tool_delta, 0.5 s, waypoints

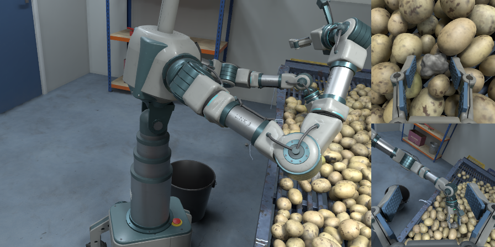R 376 169 1005, -14 21 97, 90 -39 21, 96. L 624 548 1187, 54 71 -44, -82 34 -47, 54. Base. Camera 1363, 3 43 90, 100 -7 0

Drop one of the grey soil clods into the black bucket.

R500500500500500500500 L497501502500500500460
